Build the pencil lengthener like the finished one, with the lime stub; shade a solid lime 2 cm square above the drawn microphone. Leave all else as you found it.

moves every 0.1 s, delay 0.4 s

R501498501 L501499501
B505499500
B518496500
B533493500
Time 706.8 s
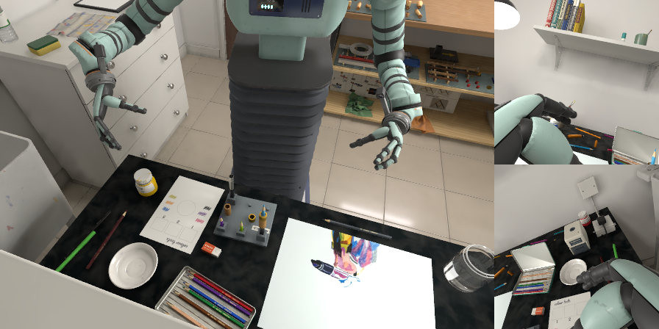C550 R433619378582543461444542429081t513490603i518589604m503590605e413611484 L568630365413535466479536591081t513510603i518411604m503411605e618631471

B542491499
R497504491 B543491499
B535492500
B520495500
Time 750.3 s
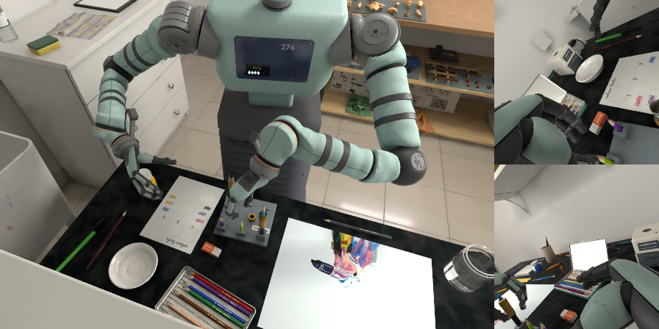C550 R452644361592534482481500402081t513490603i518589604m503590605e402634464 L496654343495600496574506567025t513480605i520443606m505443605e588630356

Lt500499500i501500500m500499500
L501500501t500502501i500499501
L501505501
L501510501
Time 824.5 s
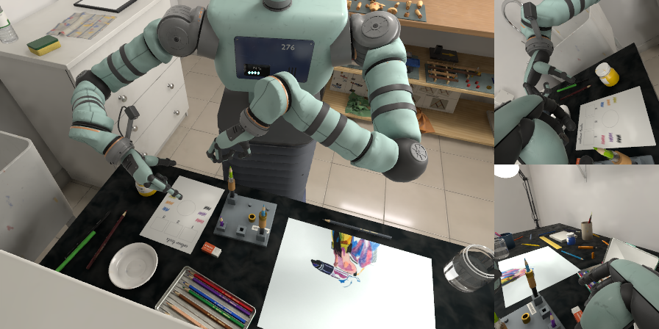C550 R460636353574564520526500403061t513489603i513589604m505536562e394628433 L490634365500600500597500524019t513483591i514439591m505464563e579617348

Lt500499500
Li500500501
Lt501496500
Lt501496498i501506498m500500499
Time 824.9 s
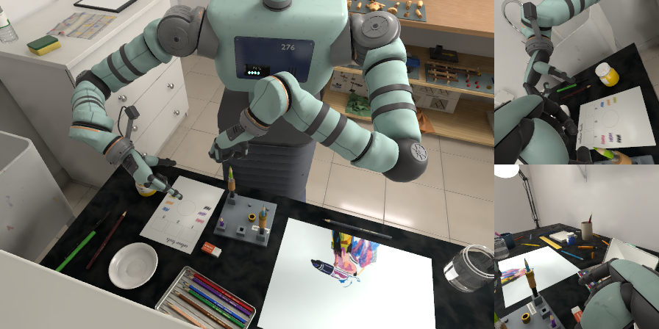C550 R460636353574564520526500403061t513489603i513589604m505536562e394628433 L490634365500600500597500524009t514476591i515445591m505464562e579617348

Lt500499500i500501500m500501500
L501503501t500496498i500504498m500500499
L501510501t500500501i500498501m500500501
L501515501i500498501
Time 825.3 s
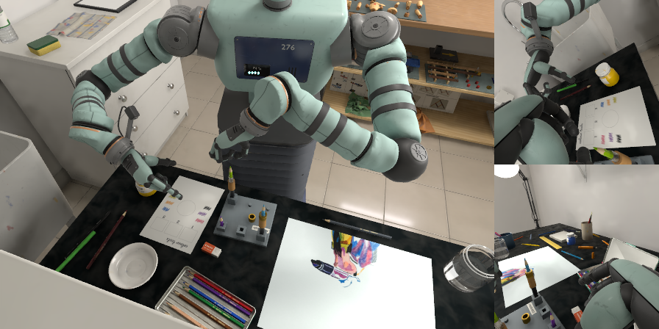C550 R460636353574564520526500403061t513489603i513589604m505536562e394628433 L490634365500600500597500524009t514476591i515446592m505463562e579617348

L501517501
L501516501
L501512501t500501500
L501507501
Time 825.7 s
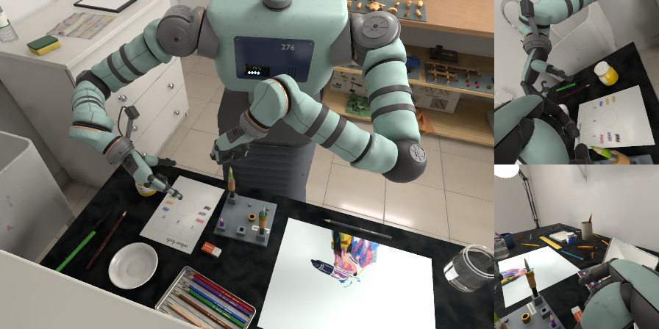C550 R460636353574564520526500403061t513489603i513589604m505536562e394628433 L490638365500600500597500524004t515473590i515449591m505464562e580620350

hold
hold
Lt500497500i500503500
Lt500495500i500505500
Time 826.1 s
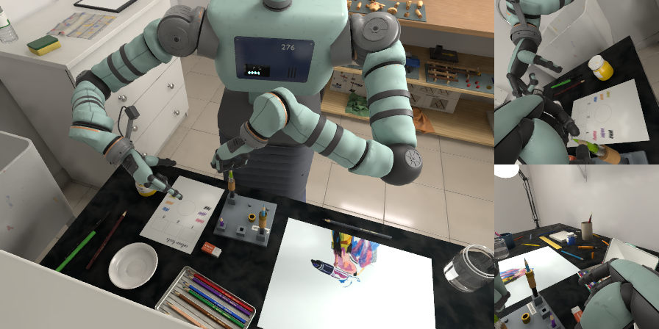C550 R460636353574564520526500403061t513489603i513589604m505536562e394628433 L490644365500600500597500524006t515474591i515447592m505463563e581624352

Li500505500
Li501505500
Lt500498500i501505500
Lt500498500i501505500
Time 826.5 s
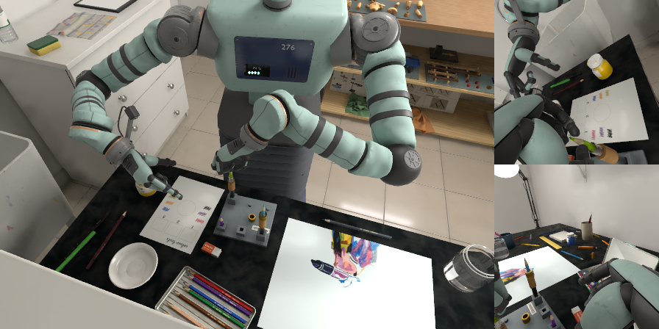C550 R460636353574564520526500403061t513489603i513589604m505536562e394628433 L490645365500600500597500524005t515473591i515448592m505463563e581625352

Lt500497500i500505499
Lt500498498i500503498m500500499
Lt501492494i501509493m500500497
Lt502489493i503511492
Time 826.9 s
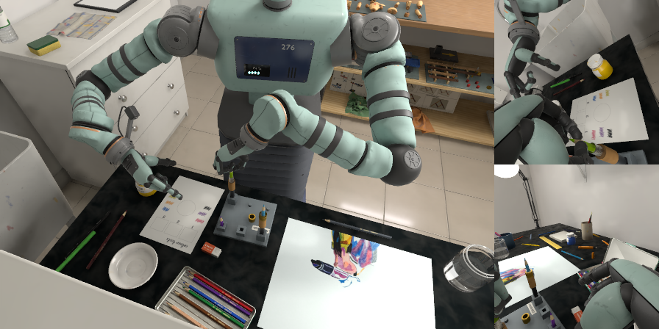C550 R460636353574564520526500403061t513489603i513589604m505536562e394628433 L490645365500600500597500524000t515469591i516454592m505463563e581625352

Lt501493496i500507496m500500497
L501501501t502493497m500500497
L501503500t502491496i501508495
L501505500t502489495i502510494m500500497
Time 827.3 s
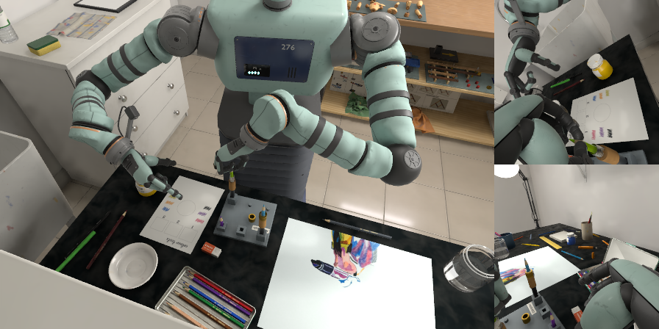C550 R460636353574564520526500403061t513489603i513589604m505536562e394628433 L490645365500600500597500524000t514469590i519456591m505463560e581625352

L501507500t502488494i502511493
L501509501t502486493i502513492m500500497
L501509501t502485492i502514491
L501511500t502484491i502516490m500500498
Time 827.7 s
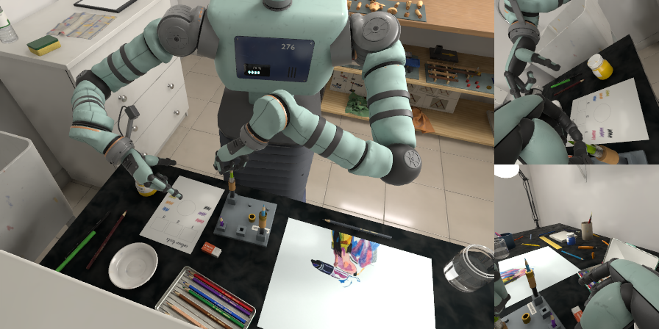C550 R460636354574564520526500403061t513489603i513589604m505536562e394628433 L490645365500600500597500524000t514469590i516455592m505463558e581625352

L501512500m500499498
L502506500
L502501500t502487495i502512494e500503502
L501500500t500495498i500504498m500501501e500504502
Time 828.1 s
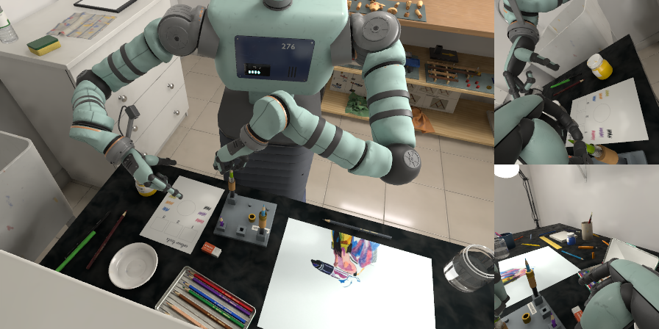C550 R460636354574564520526500403061t513489603i513589604m505536562e394628433 L490646365499600500597501524000t515470589i517455590m505463554e581625353

Lt500500499i500499499
Lt500502499i500498499
Lt500503500i500498500
Lt500503500i500497500
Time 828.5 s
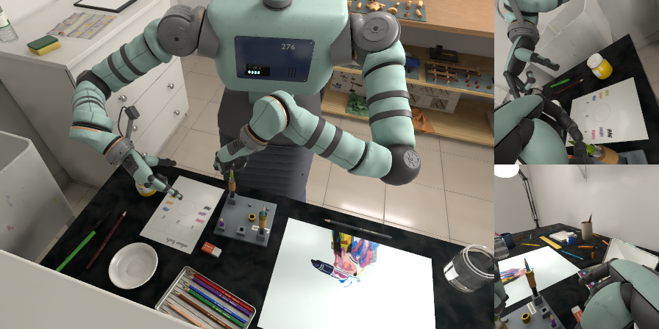C550 R460636353574564520526500403061t513489603i513589604m505536562e394628433 L490645365500600500597500524000t514470589i516456591m505462553e581625353

Lt500506502i500492501m500500503
Li499492501m500500505
Lt500503501m500500505
Li499497500m500500505
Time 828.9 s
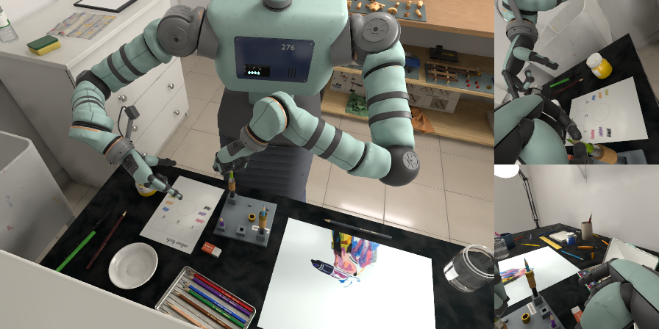C550 R460636353574564520526500403061t513489603i513589604m505536562e394628433 L490646365500600500597500524001t514472589i516454590m505463554e581626353

L501498501t500502500i499496500
L501492501t499508501i498491500m500500503
L501485501t498513502i498487500
L501481501t499513501i499488501
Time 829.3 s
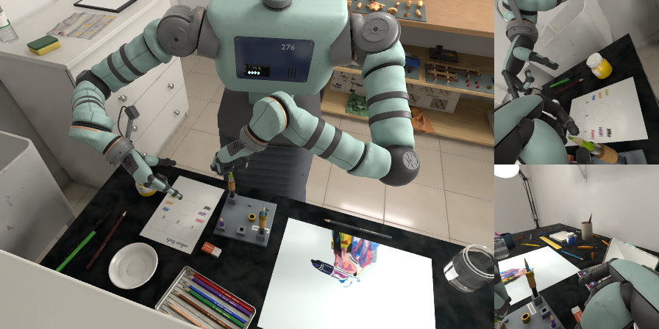C550 R460636353574564520526500403061t513489603i513589604m505536562e394628433 L490646365500600500597500524010t514477590i515446591m505464559e581626353

L501479501t499509501i499492501
L501480501t500504500
L501483500
L502490500
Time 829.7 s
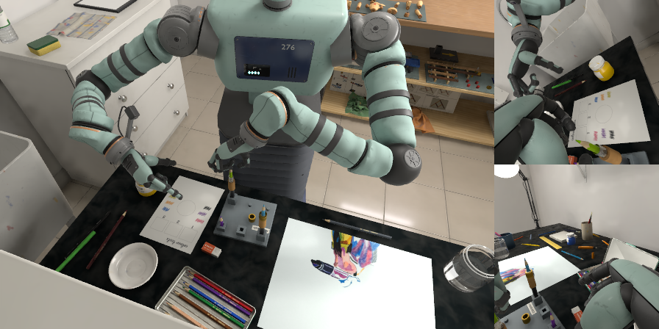C550 R460636353574564520526500403061t513489603i513589604m505536562e394628433 L490642365500600500597500524024t513486591i513435591m505464562e580624352

L502496501
hold
hold
hold
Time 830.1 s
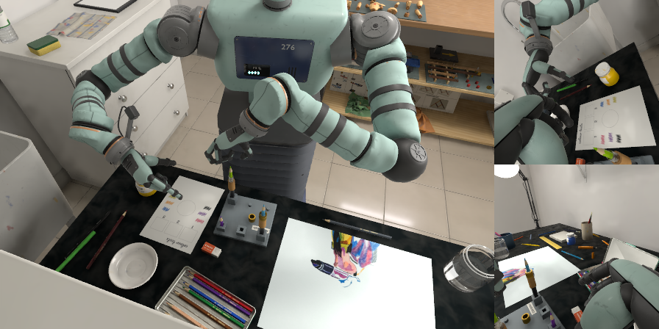C550 R460636353574564520526500403061t513489603i513589604m505536562e394628433 L490635365500600500597500524032t513492592i513430592m505464562e579617349

Lt500501503i500498504m500500503
Lt501506509i502491510m499495519
Lt501513511i503485511m499480535
Lt502516508i506486507m500454537
Lt500513503i505494503m501453524
Lt499507501i503498501m501465508
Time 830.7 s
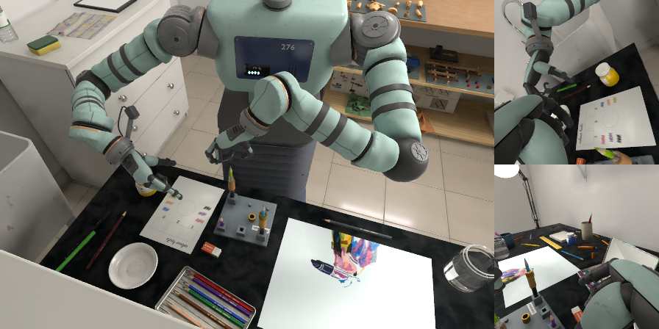C550 R460636353574564520526500403061t513489603i513589604m505536562e394628433 L490634365500600500597500524034t513492593i512428595m505464564e579616348

Li502499500m501484500
hold
hold
Lm500499500
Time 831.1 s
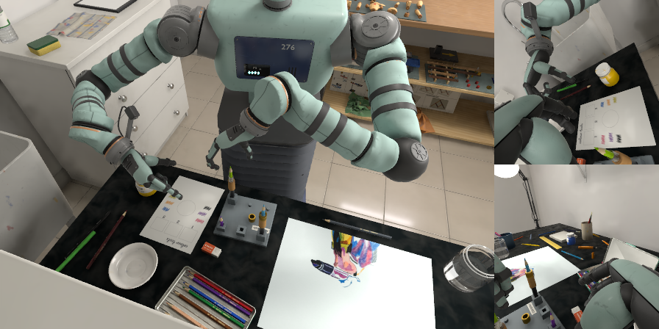C550 R460636353574564520526500403061t513489603i513589604m505536562e394628433 L490634365500600500597500524080t514509603i518412604m505420606e579616348

L501500500t500494501i501500500m500503500
L506510495500502500500t500488501i501506500m500509500
L513523489500504500500t500485501i501509500m500513500
L519533483499506500500t500487500i500508499m500513500e526531518
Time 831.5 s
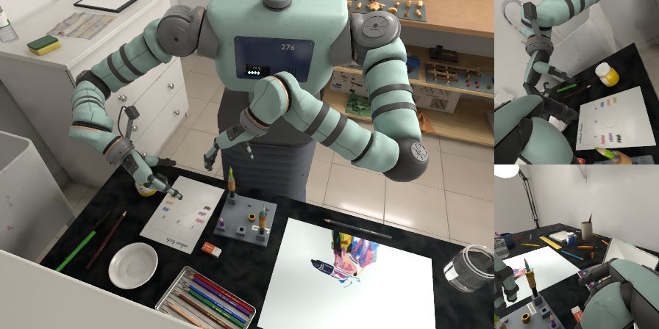C550 R460636353574564520526500403061t513489603i513589604m505536562e394628433 L490634365500600500597500524081t513510603i519415606m505411605e579616348

L522539480499507500500t500488500i500508499m500512500e528533522
L522541480500507500500t500487500i500510500m500512501
L519541481500507500500i500512500m500512500
L514535486499505500500t500495500i500512500m500511500
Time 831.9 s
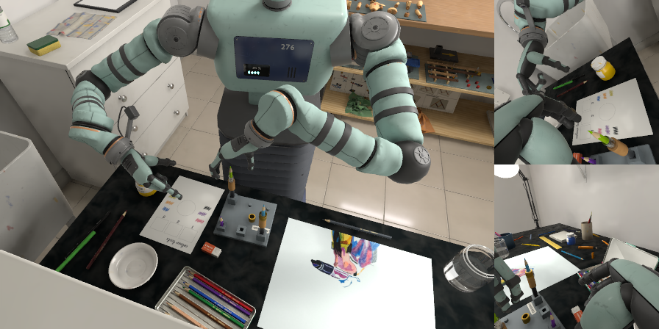C550 R460636353574564520526500403061t513489603i513589604m505536562e394628433 L494642361500600500598500520063t513498605i520423606m505421605e583621350

L508526493499503500500t500497500i500505500m500505500
L504514498t500497500i500505500m500504500
L502504501
hold
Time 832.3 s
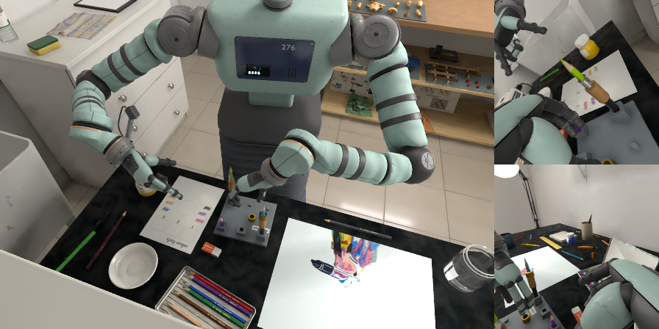C550 R460636353574564520526500403061t513489603i513589604m505536562e394628433 L502660352500600500600500509037t513484605i520434606m505435605e595633359

Lt500489497i499507498m500507498
L501499500t500498500i500502500m500501500
L501503500i500499500m500499500
L500508500
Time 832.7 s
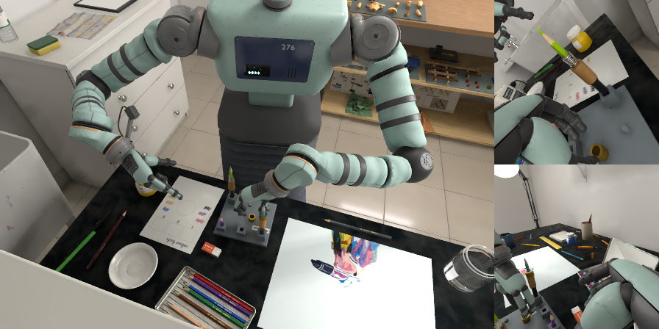C550 R460636353574564520526500403061t513489603i513589604m505536562e394628433 L503666351500600500600500507028t513482605i520441606m505441605e597637363

L500511500
L501512501
L501510501
L501507501
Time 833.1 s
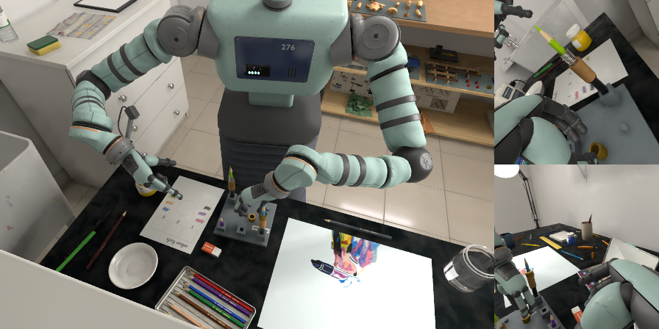C550 R460636353574564520526500403061t513489603i513589604m505536562e394628433 L503668351500600500600500507024t513479604i520442605m505442605e597637364

L501503501
hold
hold
Lt500497500i500502500m500502500
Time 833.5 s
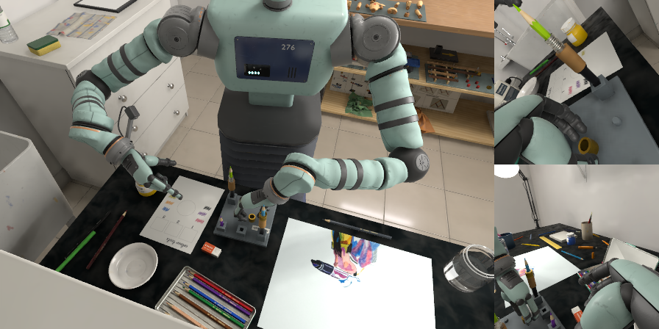C550 R460636353574564520526500403061t513489603i513589604m505536562e394628433 L503673351500600500600500507025t513479605i520441605m505441605e597639365

Lt500495500i500505500m500505500
Lt500495500
Lt500495500i500505500m500505500
Lt500495500i500505500m500505500
Lt500495500i500505500m500505500
Lt500499500i500501500m500501500
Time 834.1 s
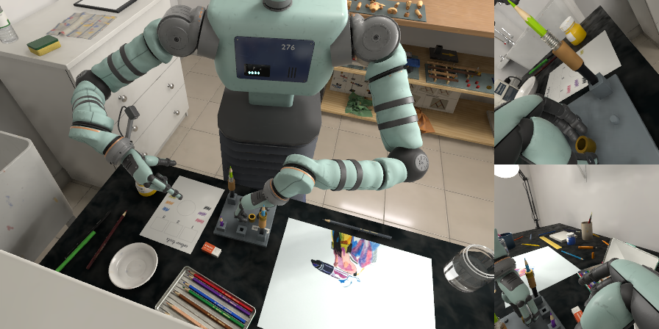C550 R460636353574564520526500403061t513489603i513589604m505536562e394628433 L503673351500600500600500507021t513477605i520443605m505443605e597640366

Lt500495498i500501499m500501499
L501498501t500492497i499502499m500502498
L500492501t500491498i499504499m500504499
L500484502500499500500t500493498e498496496
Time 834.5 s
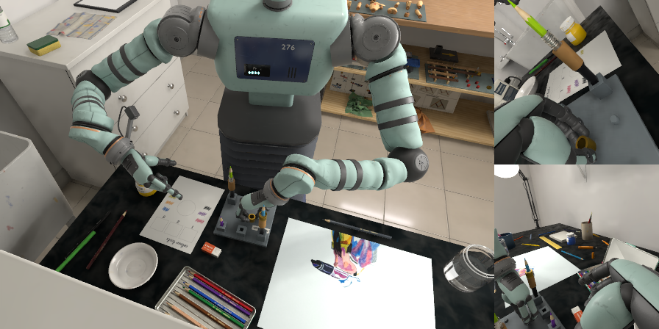C550 R460636353574564520526500403061t513489603i513589604m505536562e394628433 L503673351500600500600500507013t513473605i520448606m505448606e597640366

L498476504500497500500m500505499e496494493
L495469507500495500500t501493498
L491462511500492500500
L488458514500490500500
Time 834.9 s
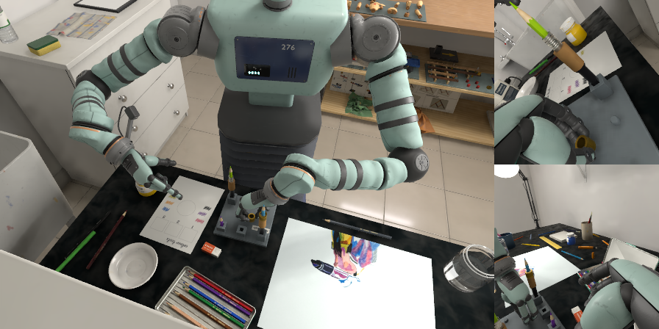C550 R460636353574564520526500403061t513489603i513589604m505536562e394628433 L503672351500600500600500507012t513472604i520448605m506447605e597639365

L487457516500490500500
L487459517501490500500
L487462517501490500500e475477483
L487465516500490501500
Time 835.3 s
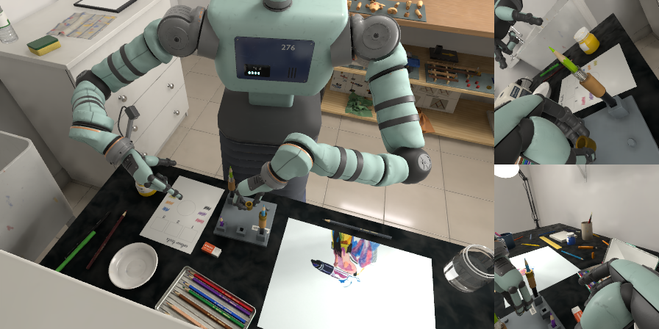C550 R460636353574564520526500403061t513489603i513589604m505536562e394628433 L501659353500600499599500515012t513472605i520449605m506448606e594635360

L488473515500492501500
L491482512500494500500
L495492507500496500500
L498500504
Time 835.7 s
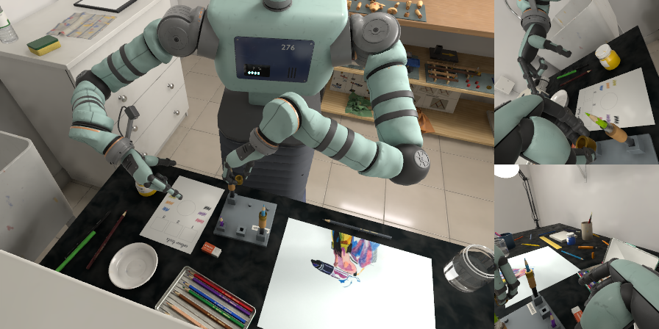C550 R460636353574564520526500403061t513489603i513589604m505536562e394628433 L495642360501600500595500530012t513472605i520449605m506448606e584624352

hold
hold
hold
L502503501499500501500
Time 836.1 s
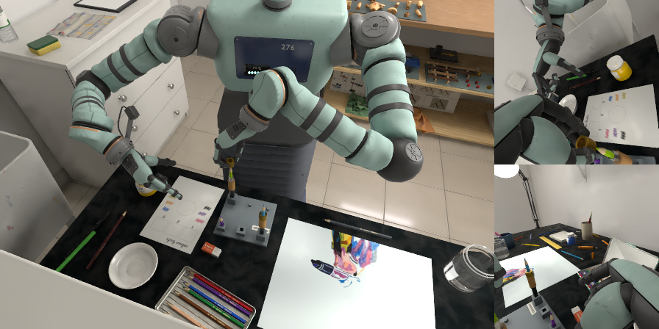C550 R460636354574564520526500403061t513489603i513589604m505536562e394628433 L490634365500600500592500540012t513472605i520449605m506448606e576617348

L502507501498499502500
L502509502498500502500
L502510502498500502500
L502512501
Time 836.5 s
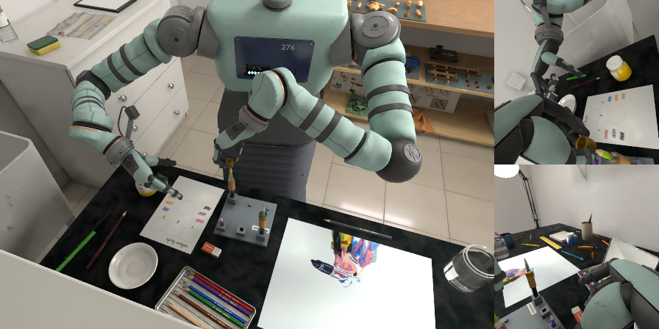C550 R460636353574564520526500403061t513489603i513589604m505536562e394628433 L490635365500600500592500540012t513472605i520449605m506448606e576617348

L501512501
L501510501
L501508501
L501504501
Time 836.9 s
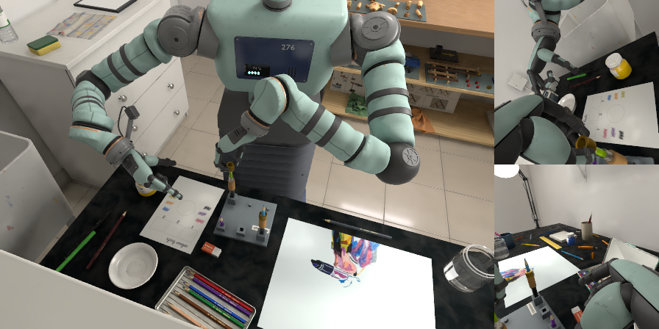C550 R460636353574564520526500403061t513489603i513589604m505536562e394628433 L491639366497600497592504540012t513472605i520449605m506448606e578622351

hold
hold
hold
L501499501
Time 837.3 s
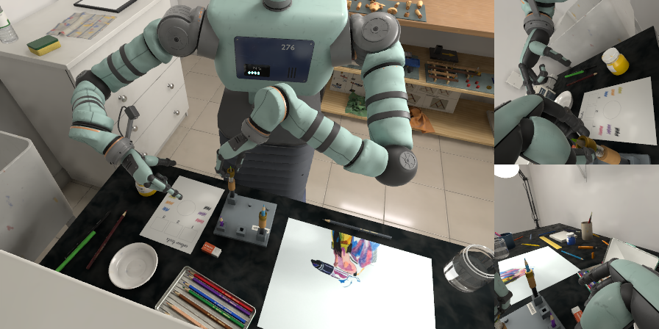C550 R460636353574564520526500403061t513489603i513589604m505536562e394628433 L491644365497600497591504540012t513472605i520449605m506448606e579626353

L501500501
L501502501t502493498m499505498
L501502501
L501502501
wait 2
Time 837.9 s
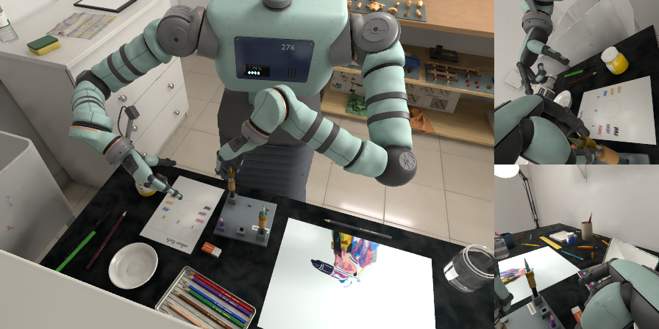C550 R460636353574564520526500403061t513489603i513589604m505536562e394628433 L491645366497600497591504540012t513472605i520449605m506448606e580627353

hold
L500501501502500498500t500492498
L500503501503500497500m500504498
L500503501502500498500
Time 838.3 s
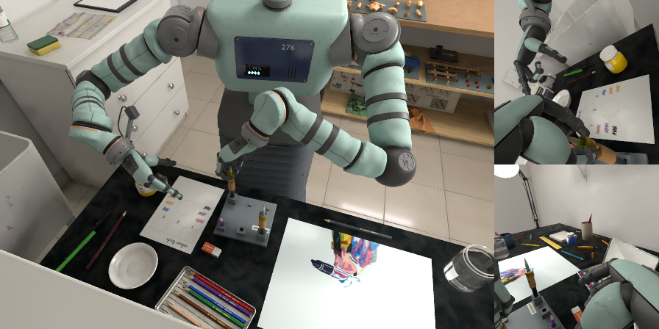C550 R460636353574564520526500403061t513489603i513589604m505536562e394628433 L491646366497600497591504540011t514473605i520449605m505449605e580628354

L501502501501503500500t499492498
L501500501500519500500e508504503
L501499501500537500500
L501499500500544500500e506497499
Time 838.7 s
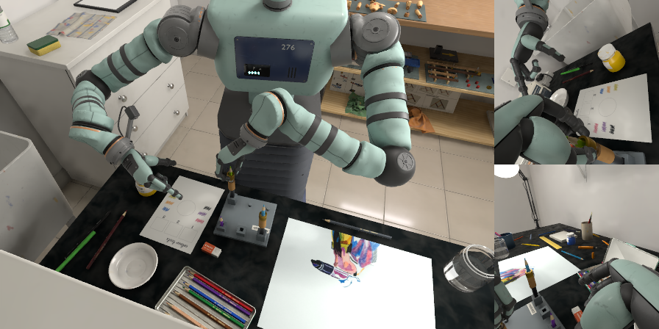C550 R460636353574564520526500403061t513489603i513589604m505536562e394628433 L490648366500600499592500540011t514473605i520449605m505449605e579627353

L501499500500545500500
L501499501500546500500e491494496
L501499501500546501500
L500499501500546501500
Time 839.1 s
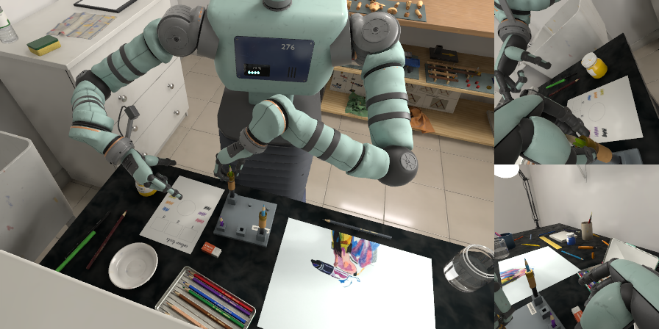C550 R460636354574564520526500403061t513489603i513589604m505536562e394628433 L490648366500600500599500513011t514473605i520449605m505449605e582627354

L501499501500545500500e472488494
L501499502500546500500
L501499502500546500500
L501499501499545500500
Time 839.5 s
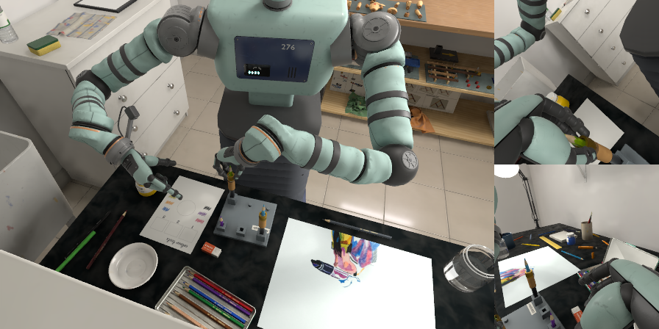C550 R460636353574564520526500403061t513489603i513589604m505536562e394628433 L490648366500600500585500447011t514473605i520449605m505449605e578624352

R501498501 L501499501499542500500t499494498i500503499m500503499
L501498501500528500500t500498500i500501500m500501500
L501498501500511500500t500501500i500499500m500499500
Lt500501500i500498500m500499500
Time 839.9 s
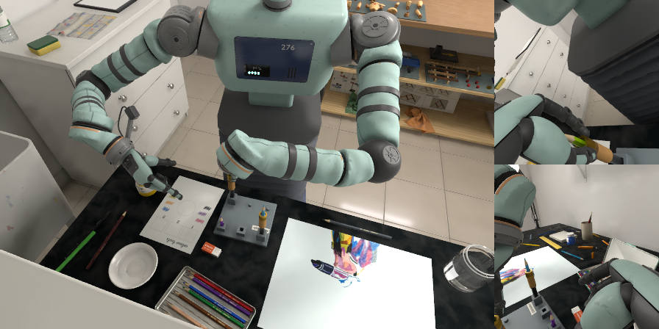C550 R460636353574564520526500403061t513489603i513589604m505536562e394628433 L490649366500600500523500403011t514473605i520449605m505449605e562615350

L502499501500494500500t500502500i500498500m500498500
L502499501500475500500t500502500i500497500m500497500e518515501
L501499501499456500500t500506500i500494500m500494500
L501499501500448500500t499505500i500495500m500495500
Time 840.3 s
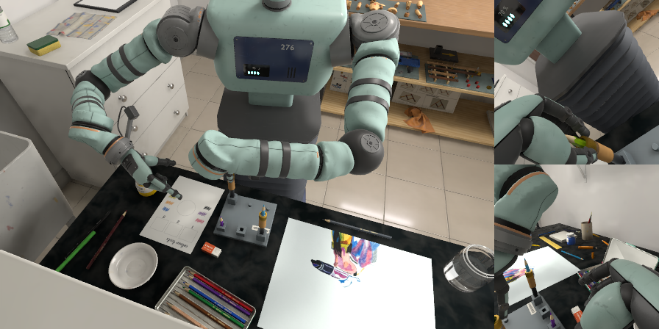C550 R460636353574564520526500403061t513489603i513589604m505536562e394628433 L490648366500600500489500401013t514474605i520448606m505449605e556612350

L501498501500446501500i500497500e538521505
L501498501500446501500t499501499
L501499501500447501500e530513507
L501499500500447500500e522510506
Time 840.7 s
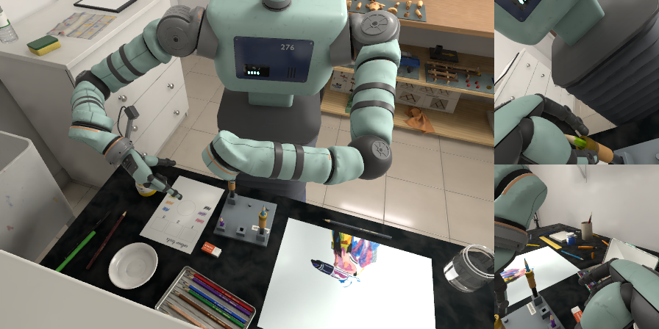C550 R460636353574564520526500403061t513489603i513589604m505536562e394628433 L490649366500600499524499403019t514477605i520445606m505445605e564617350

L501499500500446500500
L501499501500446501500e503505503
L500498500500447501500t500498500i500504500m500503500
L500498500500446500500t500496500i500506500m500505500
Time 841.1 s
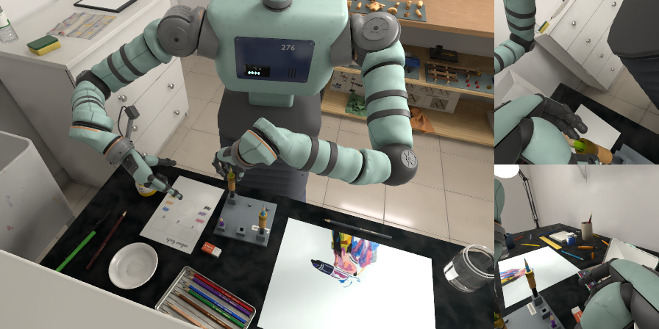C550 R460636353574564520526500403061t513489603i513589604m505536562e394628433 L490649366501600499592499460025t513480604i520442606m505442605e581625352

L501498500500446500500t500496500i500506500m500505500e468497498
L501499501500447500500t500496500i500506500m500505500
L501499501499450499500t500497501i500506500m500505500
L500497500498468499500t500497501i500506500m500505500
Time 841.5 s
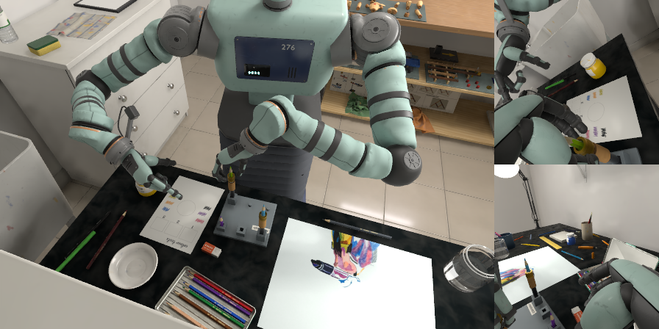C550 R460636353574564520526500403061t513489603i513589604m505536562e394628433 L490649366500600500596500530025t513480604i520442606m505442605e581626353

L500497499498488500500i500502499m500500499
Lt500495499i499502499m500502499
L502499501500502499500t501491497i499503498m500503498
L502499501501521499500t501492497e518509501
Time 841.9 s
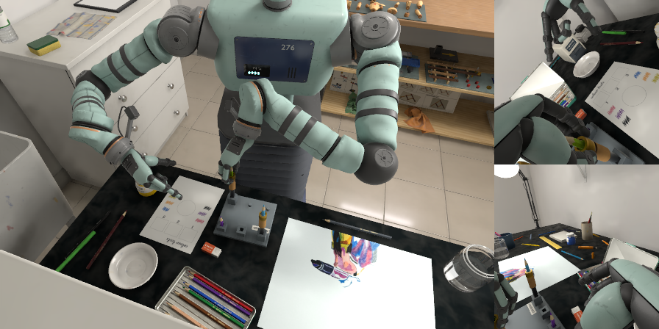C550 R460636353574564520526500403061t513489603i513589604m505536562e394628433 L490649366500600500541500591013t513475605i520450606m505449606e563619351

L501499502501542499500t501491497i499506498m500506498
L501499501500552500500i499506499
L501499500499554501500t500492498
L501498501500555501500
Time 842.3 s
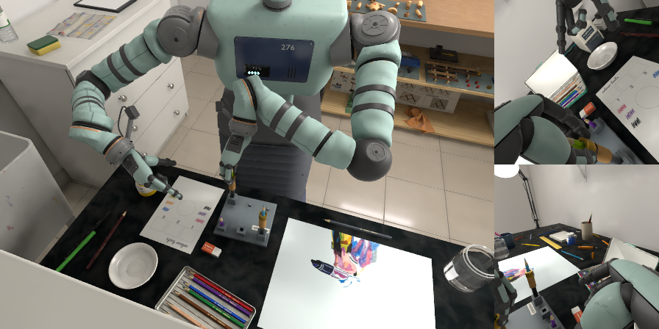C550 R460636353574564520526500403061t513489603i513589604m505536562e394628433 L490649366500600500541500591011t513474605i520451605m505449605e566620350

L501498501500555501500
L500499500500555501500
L500499500500555501500e495494497
L501498501501554501500
